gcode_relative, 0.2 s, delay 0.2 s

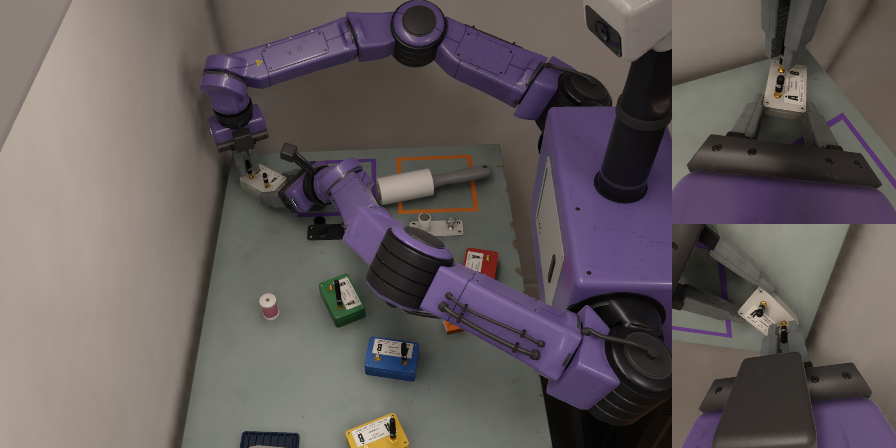R 650 -254 861, -1 0 -100, 91 41 0, 16. L 592 -231 822, 71 -45 -54, -54 -84 0, 54. Base. Camera 319 694 1815, 12 -64 -76, -99 -8 -8

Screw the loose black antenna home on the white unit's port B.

T1 G91 G1 X0.0 Y0.0 Z0.0 A0.0 B0.0 C0.1 S15.6
T2 G91 G1 X0.0 Y0.0 Z0.0 A0.0 B0.0 C0.0 S44.5
